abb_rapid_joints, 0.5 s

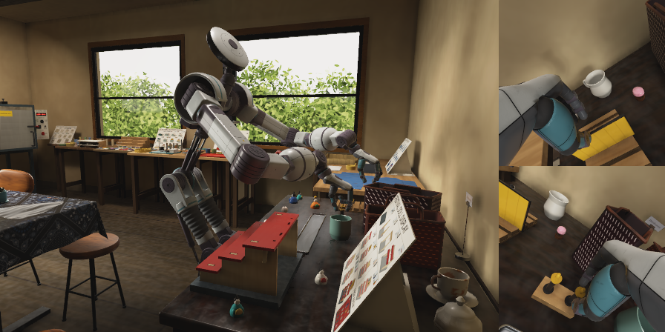R joints 78 33 -80 107 19 -76 76, 705 -15 79, 6 0 -100, 100 0 6, 14, tips 22 34 153, 23 82 155, 9 55 92. L joints 72 49 -54 98 37 -63 44, 820 279 168, 7 -1 -100, -100 1 -7, 24, tips 21 -36 153, 30 -80 155, 6 -81 154. Torso joints 468. Base. Camera 802 -1536 496, -34 93 -15, 94 34 1
T_ROB_R: MoveAbsJ [77.8,33.2,-79.8,106.5,19.3,-76.3,76.4], vmax, fine, tool0;
T_ROB_R: g_MoveTo 13.9;
T_ROB_R: Set_thumb [21.7,34.2,153.2];
T_ROB_R: Set_index [23.1,82.4,154.7];
T_ROB_R: Set_middle [8.7,54.5,92.4];
T_ROB_L: MoveAbsJ [71.7,49.1,-53.6,97.9,37.1,-63.2,44.0], vmax, fine, tool0;
T_ROB_L: g_MoveTo 24.2;
T_ROB_L: Set_thumb [21.2,-35.9,152.8];
T_ROB_L: Set_index [30.2,-80.4,154.6];
T_ROB_L: Set_middle [6.2,-80.6,154.0];
Set_torso [467.5];
Set_base [0.0,0.0,0.0];

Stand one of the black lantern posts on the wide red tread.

T_ROB_R: MoveAbsJ [77.2,33.0,-80.7,105.4,18.0,-74.8,77.2], vmax, fine, tool0;
T_ROB_R: g_MoveTo 11.6;
T_ROB_R: Set_thumb [21.6,36.9,153.6];
T_ROB_R: Set_index [23.8,79.9,155.0];
T_ROB_R: Set_middle [8.7,54.5,93.4];
T_ROB_L: MoveAbsJ [71.6,49.1,-53.6,97.8,37.1,-63.1,44.0], vmax, fine, tool0;
T_ROB_L: g_MoveTo 24.4;
T_ROB_L: Set_thumb [21.4,-36.4,152.7];
T_ROB_L: Set_index [30.2,-80.5,154.6];
